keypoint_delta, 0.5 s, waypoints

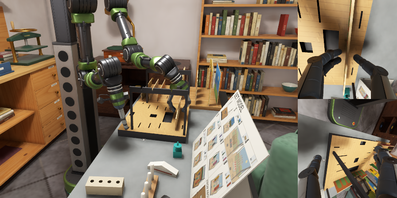R -113 430 903, 12 83 55, -18 -53 83, 126, tips 0 -75 146, 12 74 147, -12 74 147. L 149 466 1014, 3 100 -1, 98 -3 -21, 28, tips 0 23 146, 12 -22 147, -12 -22 147. Base. Camera 529, 0 38 93, 100 0 0

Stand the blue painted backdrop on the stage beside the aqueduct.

R500500500i500500500m500500500 L521427518508499497499501499t500501500i500499500m500499500 B500500500
